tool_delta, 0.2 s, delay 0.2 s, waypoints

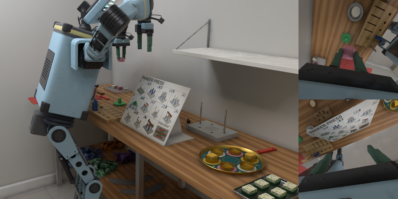R -22 161 1610, 0 100 0, 41 0 -91, 110. L -178 274 2104, 0 100 1, -75 0 -67, 33. Base. Camera 603, 0 25 97, 100 -2 0

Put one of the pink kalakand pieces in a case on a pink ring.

R500500500500500500500 L500500499500500500499 B501460488
